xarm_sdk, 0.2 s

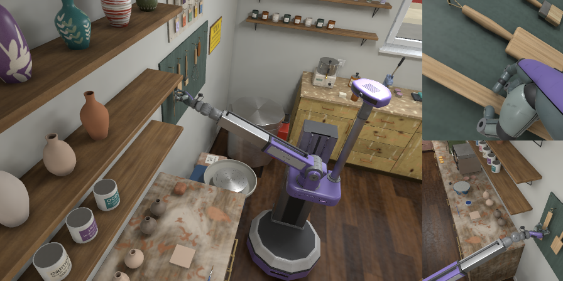R 73 -958 1417, 44 -87 21, -89 -45 -1, 7, tips 18 27 105, 19 67 105, 7 32 70, -7 29 64, -17 31 57. Camera 1515 -325 2318, -75 -19 -63, -29 96 6
arm.set_servo_cartesian([72.7, -958.3, 1416.9, -2.6, -77.9, 119.5])
arm.set_gripper_position(66)
arm.move_thumb(17.9, 27.1, 104.7)
arm.move_index(19.0, 66.6, 104.7)
arm.move_middle(6.9, 32.1, 70.0)
arm.move_ring(-7.5, 28.5, 64.2)
arm.move_little(-16.8, 30.9, 56.9)

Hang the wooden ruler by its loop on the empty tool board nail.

arm.set_servo_cartesian([72.6, -964.9, 1413.0, -2.7, -78.0, 119.5])
arm.set_gripper_position(0)
arm.move_thumb(18.3, 36.7, 100.5)
arm.move_index(20.4, 55.8, 98.9)
arm.move_middle(6.9, 32.4, 70.6)
arm.move_ring(-7.8, 28.7, 62.8)
arm.move_little(-16.2, 31.0, 58.2)
